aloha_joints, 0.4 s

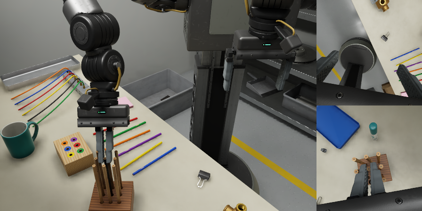R joints -50 132 27 114 -34 -15 146, 576 -402 1009, 53 0 -85, -1 -100 0, 7. L joints 139 -15 -130 87 -35 50 -161, 487 -62 1146, 0 0 -100, 0 -100 0, 110. Torso joints 760. Camera 1025 -276 1479, -81 0 -59, 0 100 -1
[2.428, -0.262, -2.273, 1.512, -0.615, 0.868, -2.803, 1.00, -0.876, 2.306, 0.471, 1.998, -0.599, -0.266, 2.543, 0.06, 0.760]

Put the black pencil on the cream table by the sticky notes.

[2.429, -0.261, -2.272, 1.514, -0.615, 0.866, -2.803, 1.00, -0.780, 2.313, 0.475, 2.010, -0.658, -0.195, 2.570, 0.00, 0.760]
